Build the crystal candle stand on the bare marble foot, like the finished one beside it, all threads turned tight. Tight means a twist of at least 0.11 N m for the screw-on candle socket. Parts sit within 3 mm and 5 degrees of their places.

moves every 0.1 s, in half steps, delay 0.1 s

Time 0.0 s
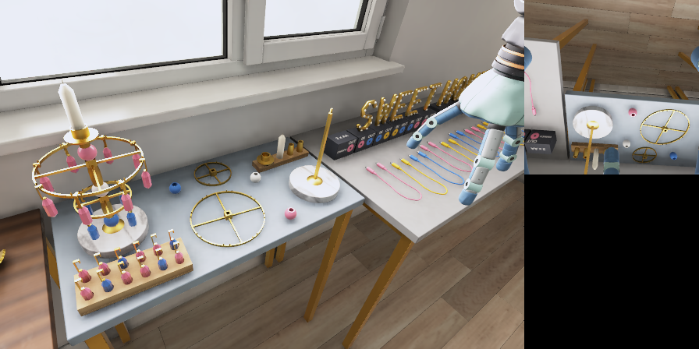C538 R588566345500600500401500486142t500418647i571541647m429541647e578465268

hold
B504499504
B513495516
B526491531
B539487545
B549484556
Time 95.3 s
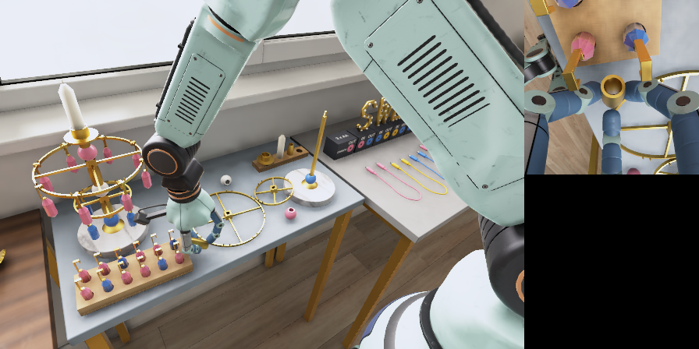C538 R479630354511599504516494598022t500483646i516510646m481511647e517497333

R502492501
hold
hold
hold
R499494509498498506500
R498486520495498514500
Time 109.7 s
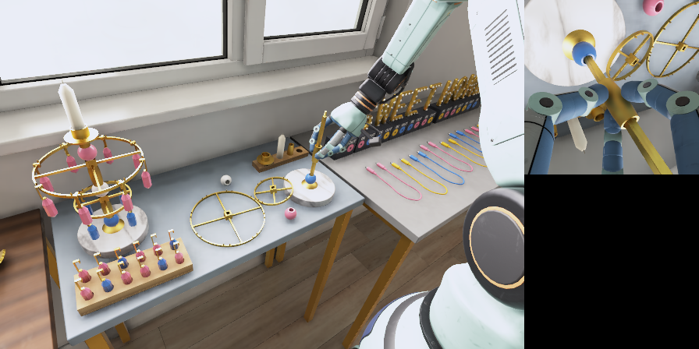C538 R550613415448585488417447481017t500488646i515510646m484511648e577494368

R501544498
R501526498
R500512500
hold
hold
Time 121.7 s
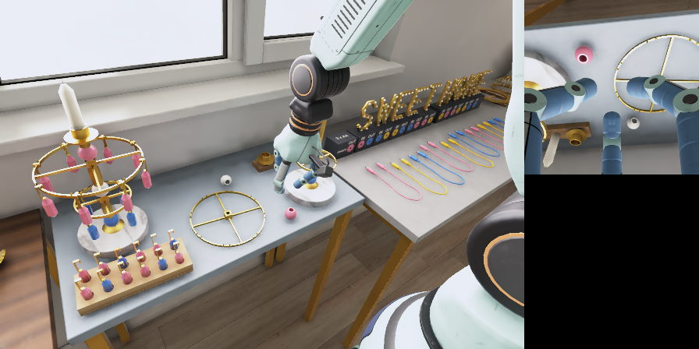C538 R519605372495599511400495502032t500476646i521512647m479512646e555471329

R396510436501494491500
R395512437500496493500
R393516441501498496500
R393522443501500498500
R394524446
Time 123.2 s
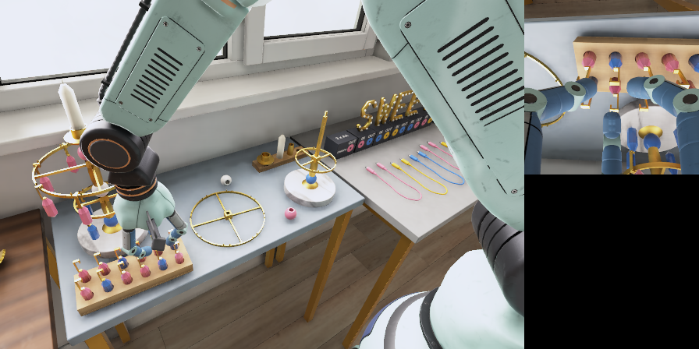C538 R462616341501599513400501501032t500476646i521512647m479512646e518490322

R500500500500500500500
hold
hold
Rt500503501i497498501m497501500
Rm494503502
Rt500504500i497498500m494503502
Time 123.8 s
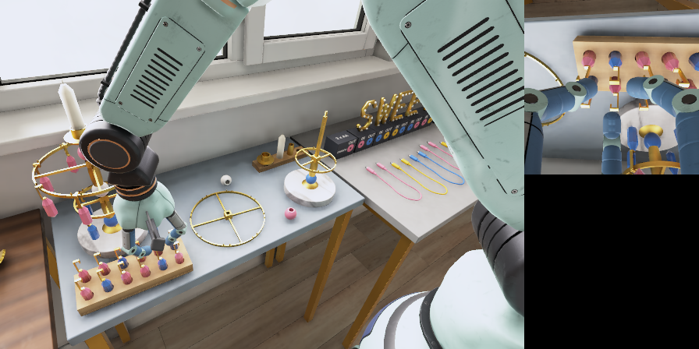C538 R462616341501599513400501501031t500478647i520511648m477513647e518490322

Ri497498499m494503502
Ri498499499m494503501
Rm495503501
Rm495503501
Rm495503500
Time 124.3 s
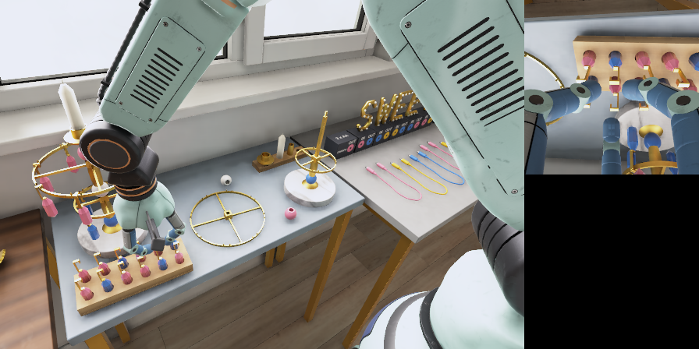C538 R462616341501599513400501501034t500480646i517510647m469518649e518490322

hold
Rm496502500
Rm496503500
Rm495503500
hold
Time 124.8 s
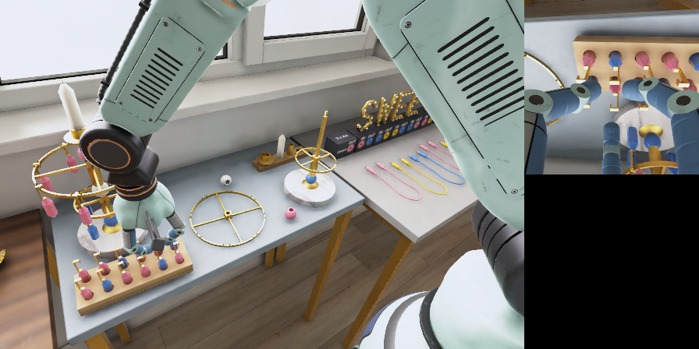C538 R462616341501599513400501501039t500481646i517510647m463521649e518490322

R500506500m496502500
R499514502m496502499
R499524504m496502499
R498528506m496502499
R498524503m495503499
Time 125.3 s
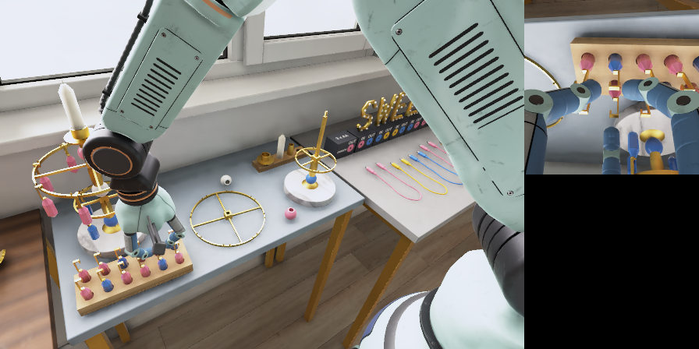C538 R461620342501599513400501501043t500481646i517510647m457524648e516493323

R499516502m495503499
R500508500m495503499
Rm495503499
Rm495503499
hold
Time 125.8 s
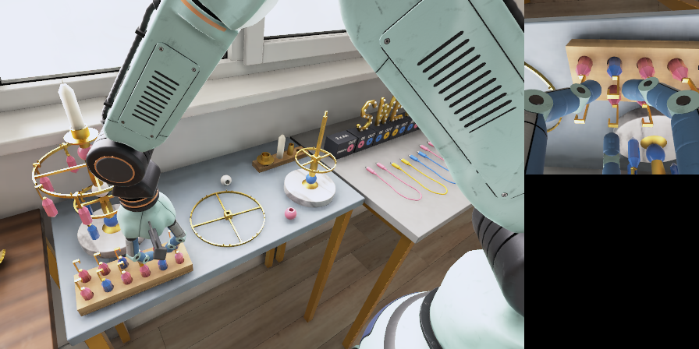C538 R461622342501599513400501501048t500481646i517510647m450529647e515494323

Rt500503501i497499501
Ri497499500
Rt500504500i497499500
Rt500504499i497498499
Ri497498499
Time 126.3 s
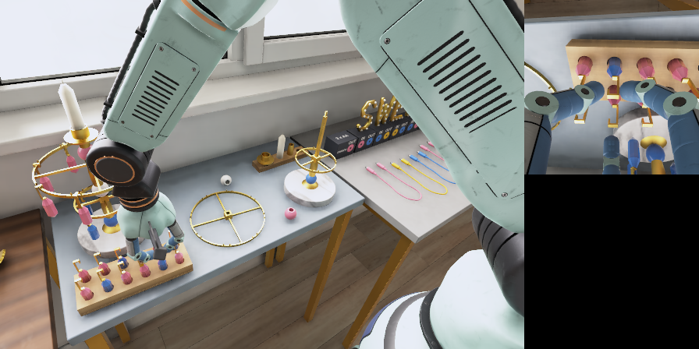C538 R461622342501599513400501501045t500485647i514508647m448530646e515494323

Ri498498500
hold
Rt500501500i498498500
Ri497498499
Rt500502500i497497499
Rt500503500i497497498
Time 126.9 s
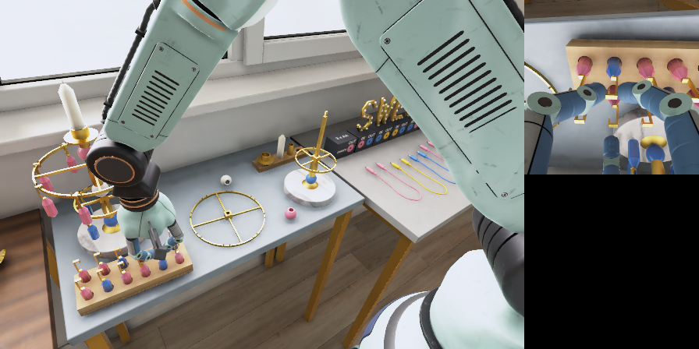C538 R461622342501599513400501501042t500486647i512507647m448530646e515494323

Ri497497498
hold
Ri498497498
R500492500
R503480499
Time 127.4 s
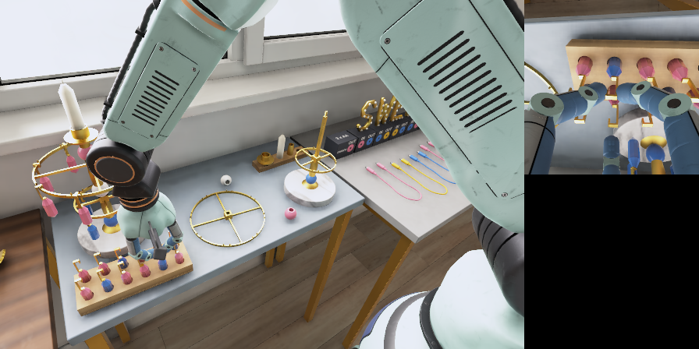C538 R461622342501599513400501501042t500487648i511507647m448530646e515494323

R510464492498504499500
R523456487497512498500
R554464481495526497500
R582478486493536495500
R584488526495532497500
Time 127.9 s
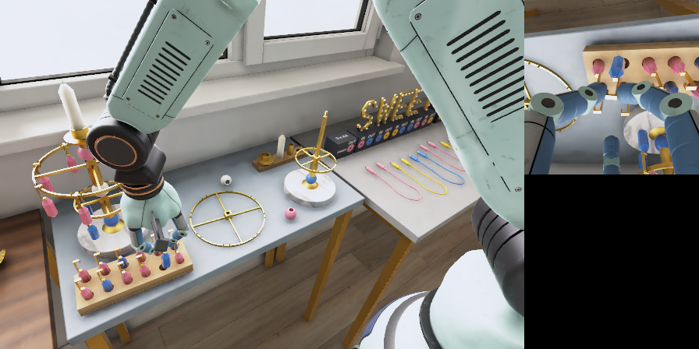C538 R470613339504599510401503514042t500487648i512507646m448530646e524485321

R573492570498524496500
R567494593499520497500
R567494597499520497500
R566494594501520498500
R565494596501518498500
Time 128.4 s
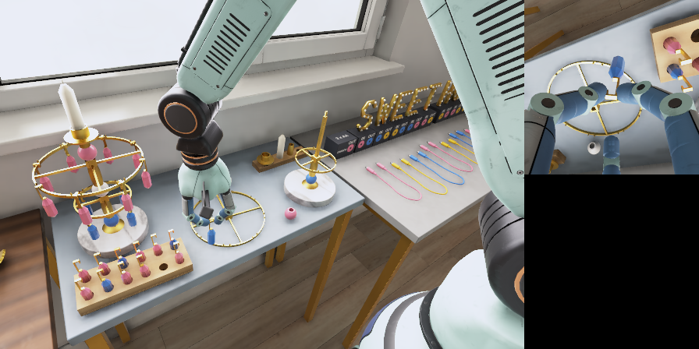C538 R490611359508599506407505536042t500487648i512507646m448530646e534482331

R564494595501516498500
R565496596503516499500
R566496594503516499500
R565498596503516499500
R562500596506514499500
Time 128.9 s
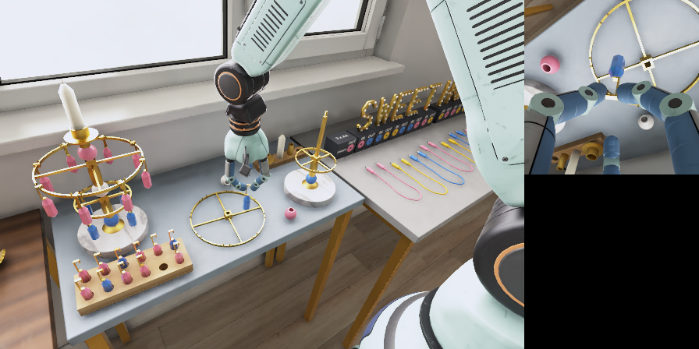C538 R508610385509599506414505550042t500487648i512507646m448530646e542483342

R564500595506512499500
R564502595504512501500
R559502591504510501500
R550502578504510501500
R540500562504508501500
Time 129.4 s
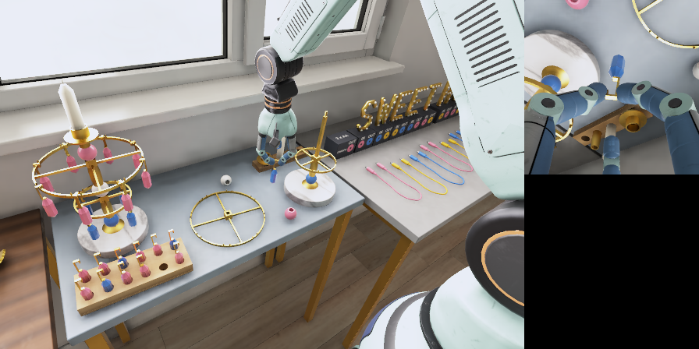C538 R524610410509599508420503560042t500487648i512507646m448530646e549487353

R528500541
R516500523503502499500
R508500510
R502500504
R501500503
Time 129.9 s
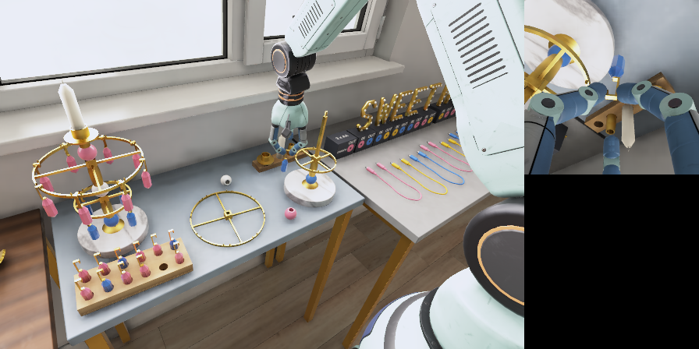C538 R529610418509599509422501563042t500487648i512507646m448530646e551489356

hold
hold
hold
R507502497501500498500
R514502497502498497500
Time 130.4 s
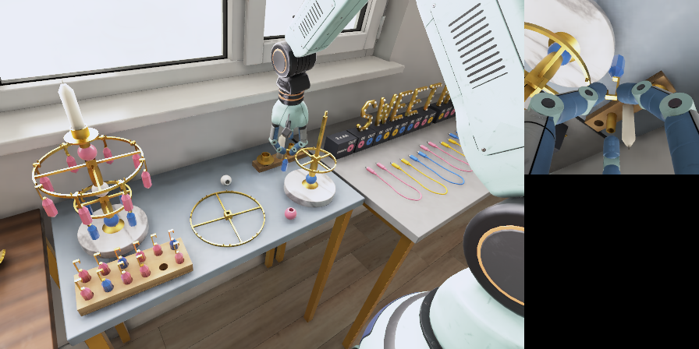C538 R530610419509599509422501563042t500487648i512507646m448530646e551489356

R521500498501496496500
R525502495501496496500
R521508495501498496500
R511512498
R504516501
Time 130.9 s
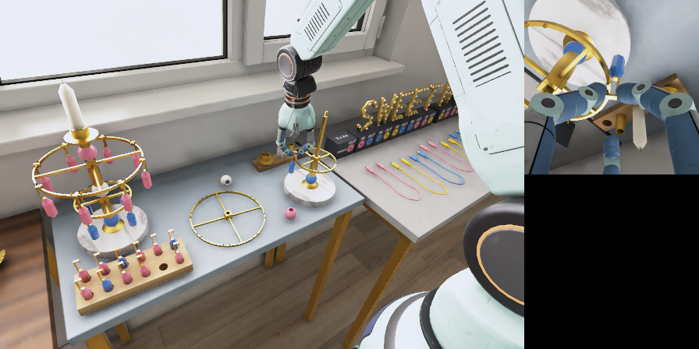C538 R535612418512599511421503561042t500487648i512507646m448530646e552489356

R500514500
R501508498
hold
hold
hold
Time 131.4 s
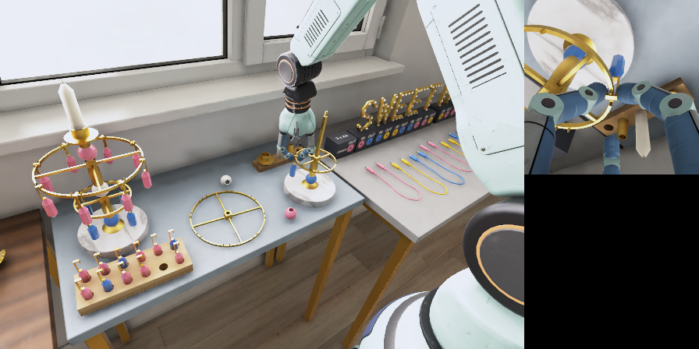C538 R535614418513599511421504561042t500487648i512507646m448530646e551489357

Rt500497499i503501499
hold
Rt500497499
Rt500496499i503502500
Rt500496500i503502501
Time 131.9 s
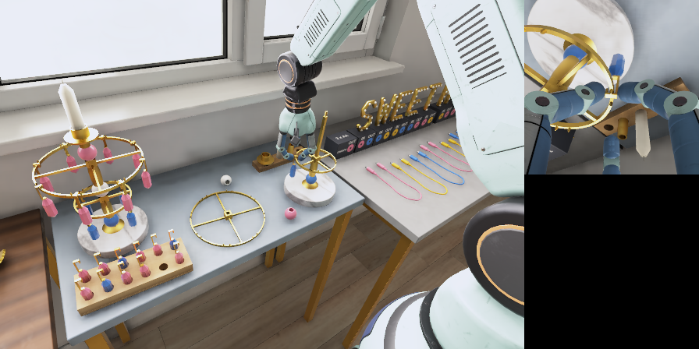C538 R535614418513599511421504561046t500483647i514508645m448530646e551489357

hold
Rt500499500
hold
Rt500501500
hold
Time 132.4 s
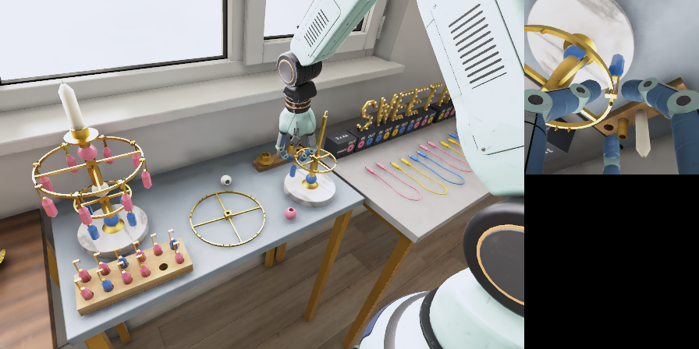C538 R535614418513599511421504561050t500480646i517509646m448530646e551489357

hold
hold
hold
hold
hold
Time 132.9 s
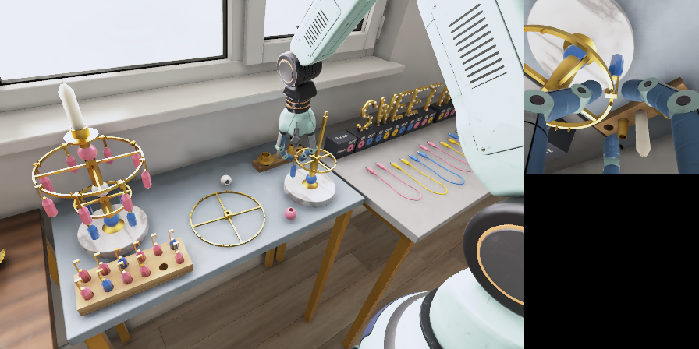C538 R535614418513599511421504561049t500481646i517509646m448530646e551489357

hold
R500500500501500503500
R502500501499500504500
R502500501499500504500
R502500501499500504500
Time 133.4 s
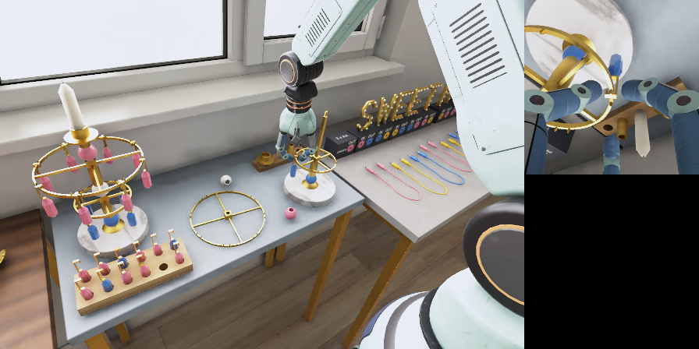C538 R535614418511599510421502561049t500481646i517509646m448530646e552489357

R501500498498500503500
hold
R500500500
hold
Rt500503500i497499500
hold
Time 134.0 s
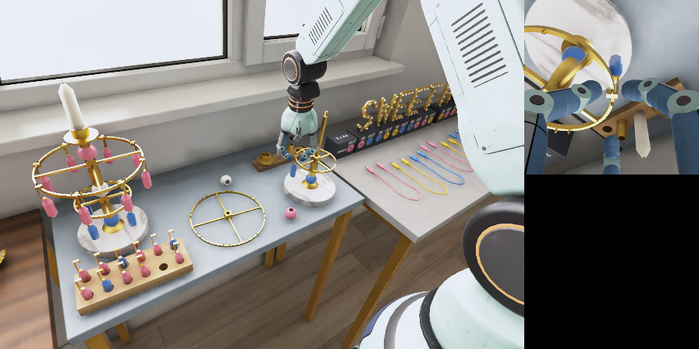C538 R536614418509599509421501561049t500482646i516509646m448530646e553489357

Rt500504500
Rt500503500i498498500
Ri498498500
hold
Rt500501500
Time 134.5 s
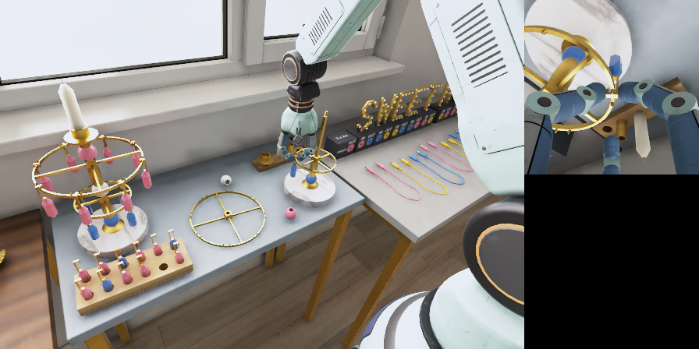C538 R536614418509599509421501561043t500486647i513507646m448530646e553489357

Ri498499500
Rt500502500i497499500
hold
Rt500503500i497498500
Ri498497499
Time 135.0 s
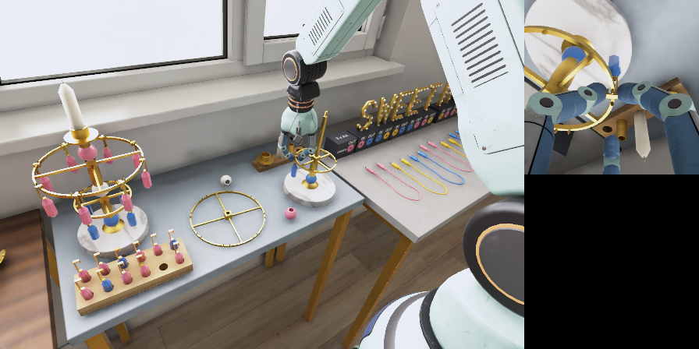C538 R536614418509599509421501561042t500487647i512508647m448530646e553489357

Rt500502499i498496499
Rt500501498i500496498
R500498500t500499498i501496498
hold
R499498502501496503500
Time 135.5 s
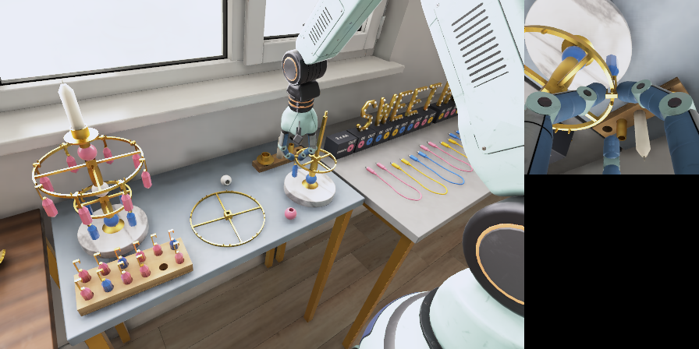C538 R536614418509599509421501561043t500485646i513506647m448530646e553489357

R501498503501492506500t500502501i498501500
R501500503t500504500i496503500
Ri495503500
Rt500504500i495501500
Rt500502500i497498499
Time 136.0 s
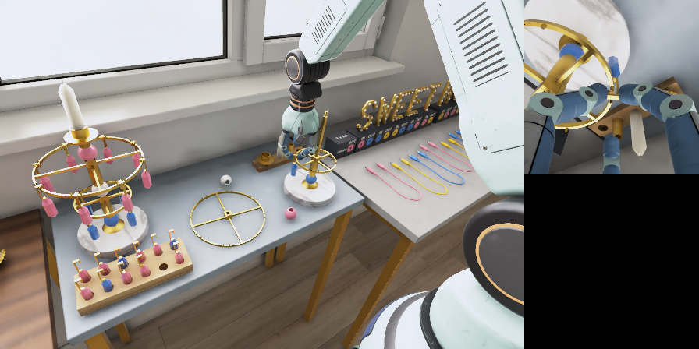C538 R535614418506599510418499558041t500488647i510510647m448530646e553489357

Rt500500501i499495498
hold
Rt500497499i503502500
Rt500497499i502504500
Rt500497499i501506500
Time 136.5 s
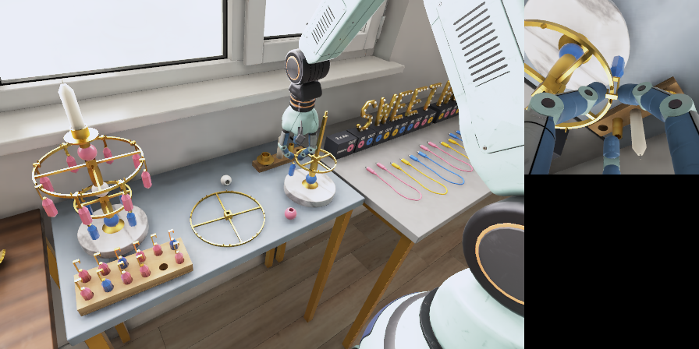C538 R535614418506599510419499558044t500485647i512510647m448530646e553489357

Rt500497499i502503500
Rt500496499i503499500
Rt500497500i504497500
hold
hold
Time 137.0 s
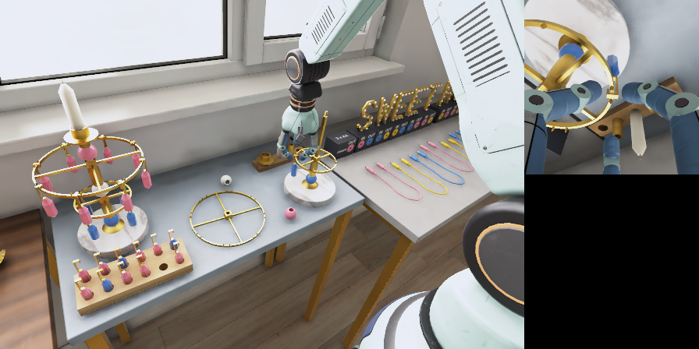C538 R535614418506599510419499558049t500481646i515510647m448530646e553489357

Ri501499500
hold
hold
hold
hold
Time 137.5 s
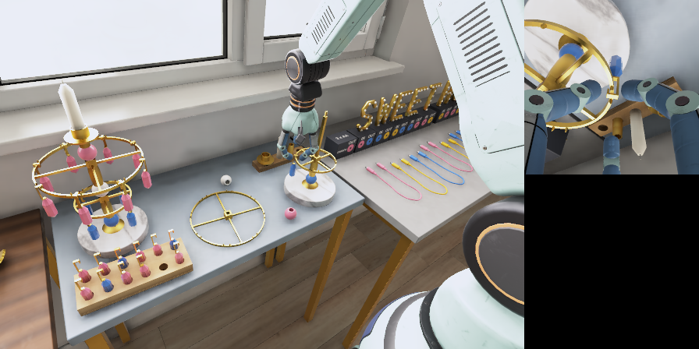C538 R535614418506599510419499558049t500480647i516509647m448530646e553489357

R500502500500508500500
R502502501499514497500
R502500501501516496500
R500500500499516497500
R500502500498510499500
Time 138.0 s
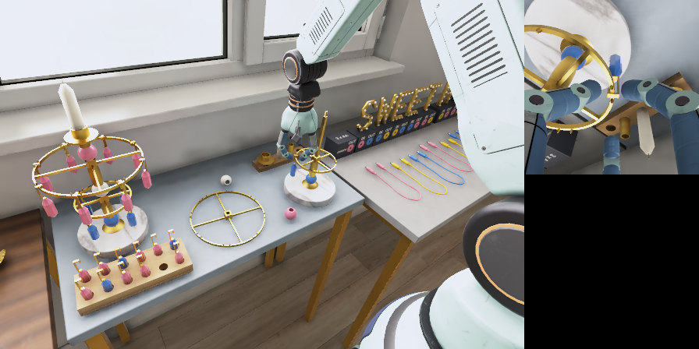C538 R536614418509599509426501567049t500480647i516509647m448530646e553489357

hold
hold
hold
Rt500502500i499499500
Rt500503500i497499500
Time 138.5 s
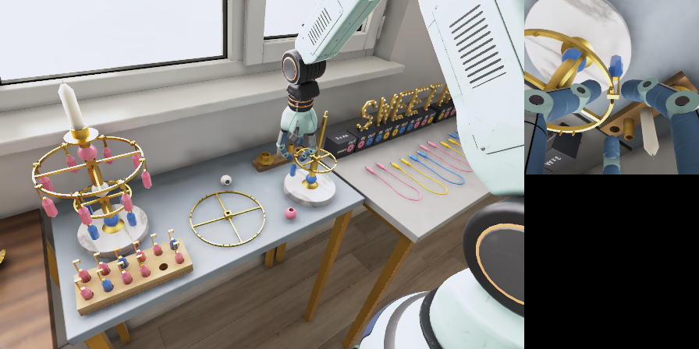C538 R536614418509599509427501568049t500481647i516509647m448530646e553490357

Rt500504500
Rt500504500i497498500
Rt500503500i497498500
Rt500502500
hold
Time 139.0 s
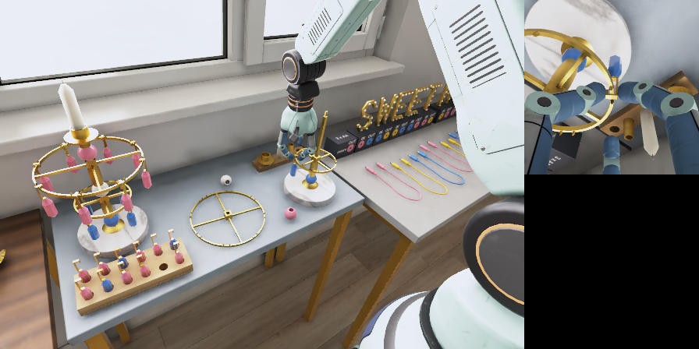C538 R536614418509599509427501568043t500486647i513507647m448530646e553490357

hold
Rt500502500i498498499
Rt500503499i498498498
Ri497497498
Rt500503498
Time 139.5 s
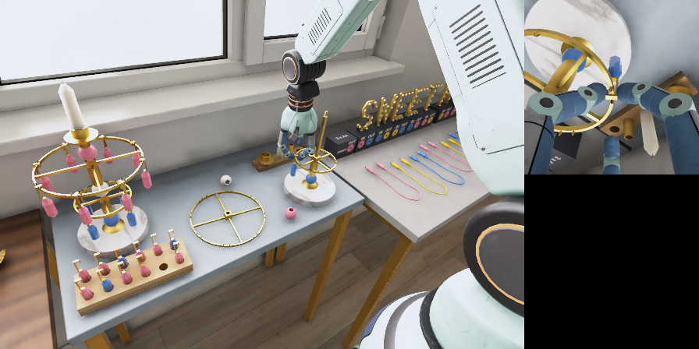C538 R536614418509599509427501568042t500487647i512507646m448530646e553490357

hold
Rt500502499i498496499
R500498500
hold
R498498499500490500500
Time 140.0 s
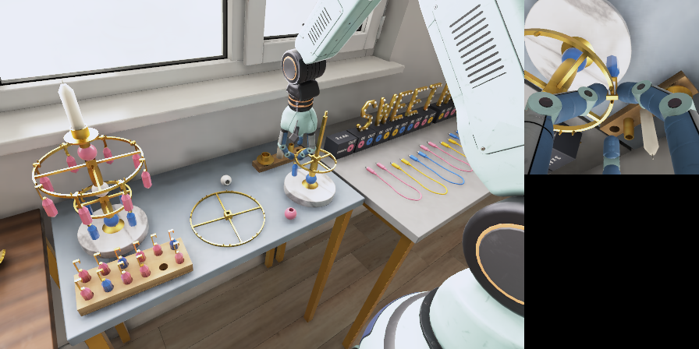C538 R536614418509599509427501568042t500487646i512507647m448530646e553490357

R497498498500482500500
R497500498500488500500
hold
hold
hold
Rt500497499i503501500
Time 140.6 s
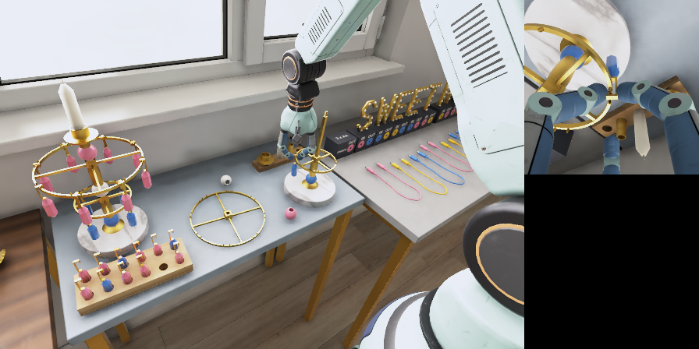C538 R535614418509599509421501561042t500487646i512507647m448530646e553489357

hold
Rt500497499
Rt500495500i503502500
Rt500497501i502502500
hold
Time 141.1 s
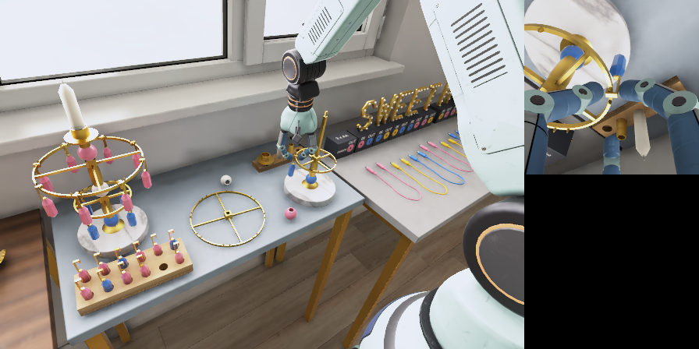C538 R535614418509599509421501562049t500481646i516509647m448530646e553489357

hold
hold
hold
hold
hold
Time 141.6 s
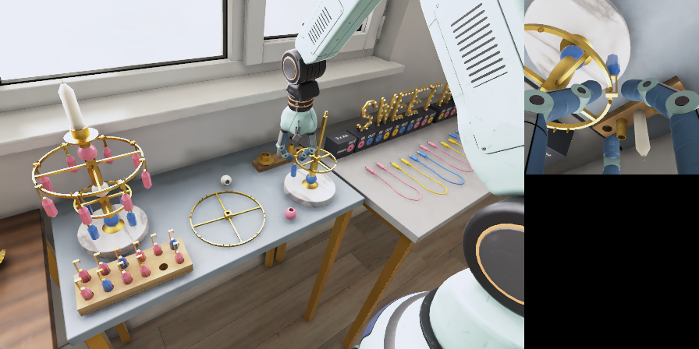C538 R535614418509599509421501562049t500481646i517509647m448530646e553489357

hold
hold
hold
hold
hold
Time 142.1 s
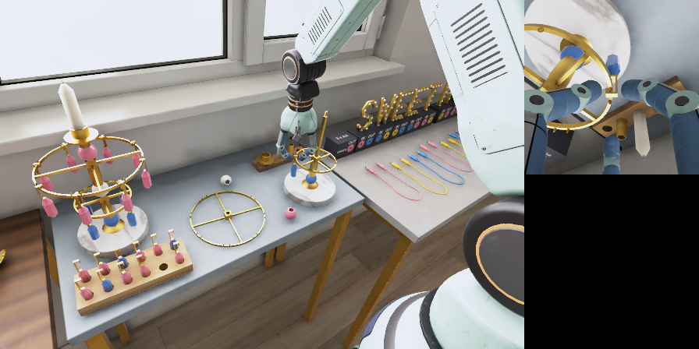C538 R535614418509599509421501562049t500481646i517509647m448530646e553489357

hold
hold
hold
hold
hold
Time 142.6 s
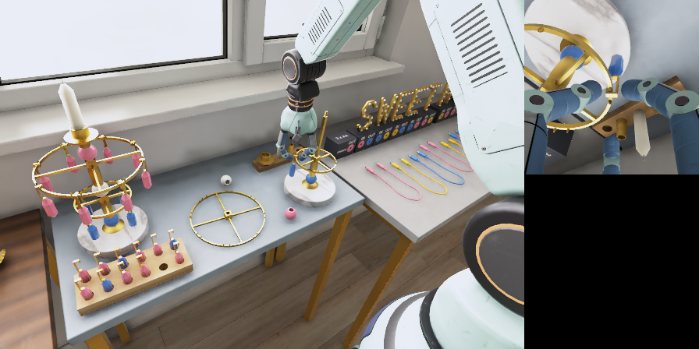C538 R535614418509599509421501562049t500481646i517509647m448530646e553489357

hold
hold
hold
hold
hold
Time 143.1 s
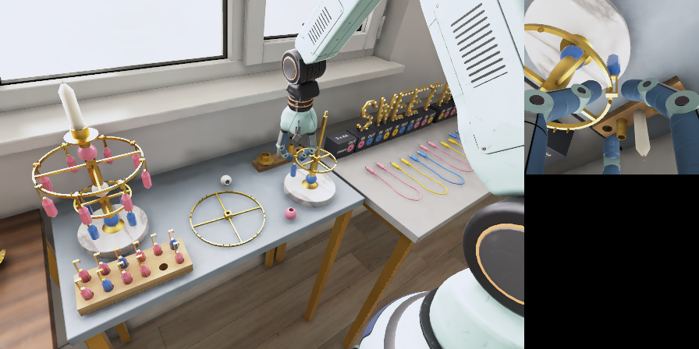C538 R535614418509599509421501562049t500481646i517509647m448530646e553489357

hold
hold
hold
hold
hold
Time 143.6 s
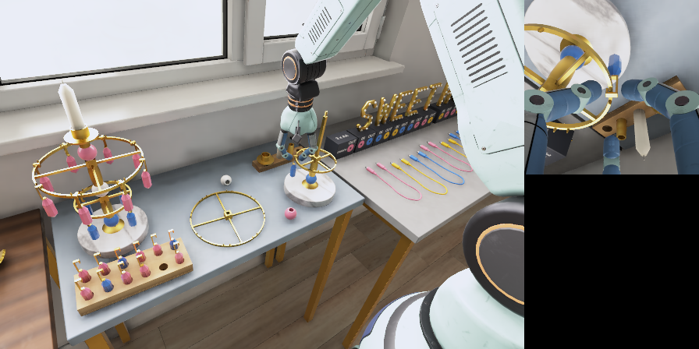C538 R535614418509599509421501562049t500481646i517509647m448530646e553489357

hold
hold
hold
R501490498
R496478495501498498500
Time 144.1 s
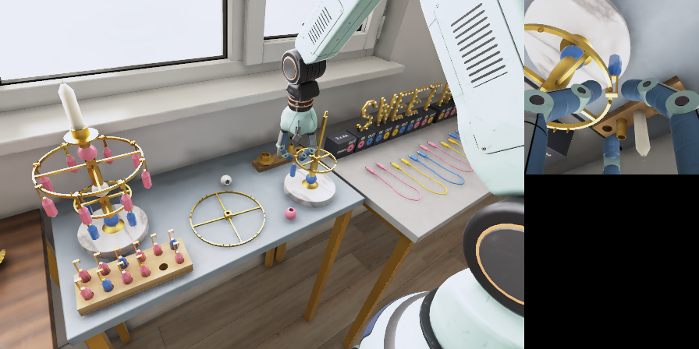C538 R535613418509599509421501562049t500481646i517509647m448530646e553489356

R480468479499488487500
R461464458499478477500
R438470438501472474500
R423478425503470478500
R415496422503476492500
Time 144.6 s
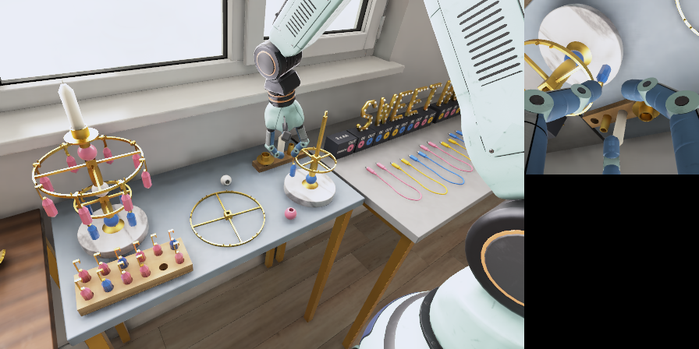C538 R523605405523596514412515545049t500481646i517509647m448530646e545484347

R414512421501482506500
R412520420499484512500
R412522423498486513500
R412522423498486513500
R411522422498484513500
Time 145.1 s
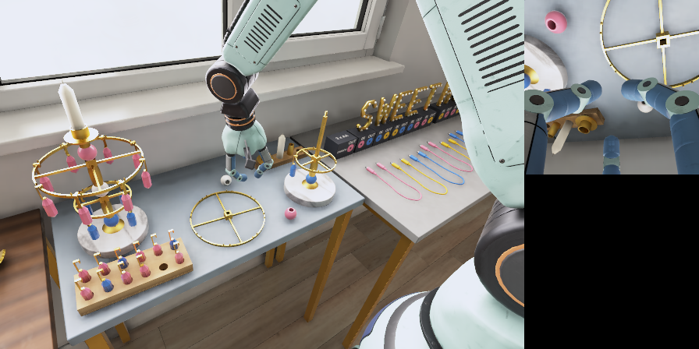C538 R499610384513598518405507531049t500481646i517509647m448530646e536484338

R411520422496482512500
R411518424493480510500
R410516426493478507500
R413514428494478505500
R423512435495478504500
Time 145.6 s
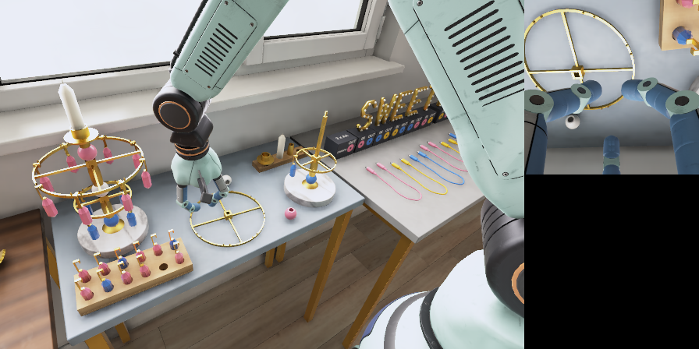C538 R475614363503599515401502512049t500481646i517509647m448530646e526488331

R437508447496480502500
R458504466497486501500
R476502481497494501500
R490502490497496501500
hold
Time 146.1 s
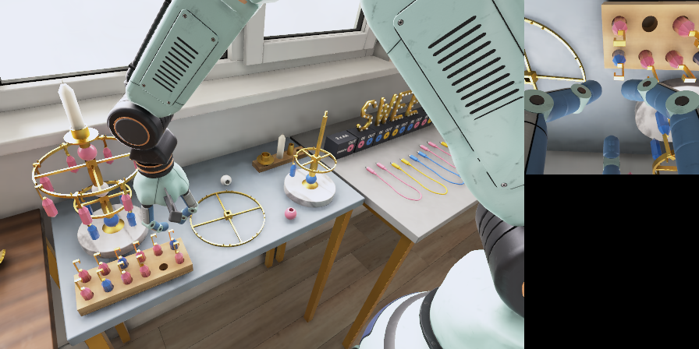C538 R465616354501599513400501501049t500481646i517509647m448530646e520491328

hold
R499500502
hold
R500500500
R500502500
R498512499
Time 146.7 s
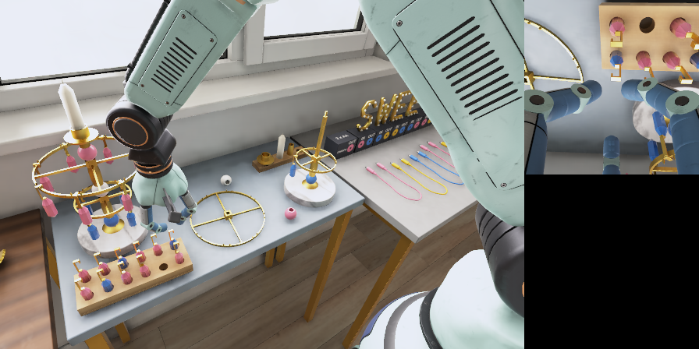C538 R465616354501599513400501500049t500481646i517509647m448530646e520491328

R497524501500502500500
R497530501
R498530499
R500518500
R500506500
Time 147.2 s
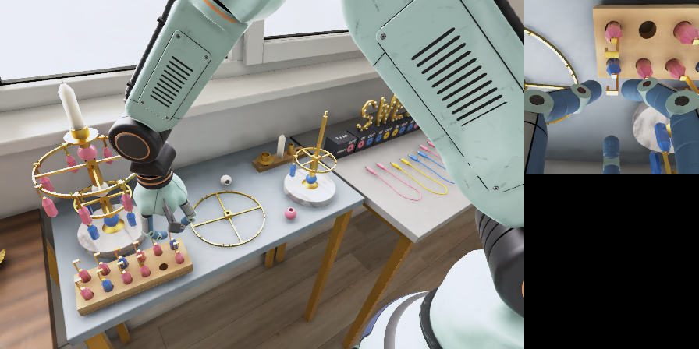C538 R464622354501599513400501501049t500481646i517509647m448530646e517495329

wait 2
Rt500503500i497499500
hold
Rt500503500i497498500
Rt500503500i497498499
Rt500503500
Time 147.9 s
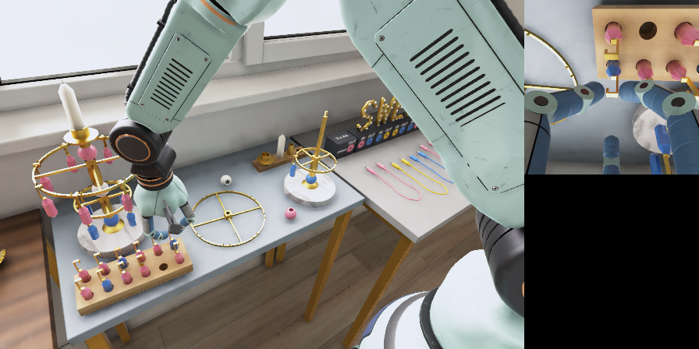C538 R464622354501599513400501501045t500484646i513508647m448530646e517495329

Ri498499500
hold
Ri498498500
Rt500502500i497498499
Ri497497499
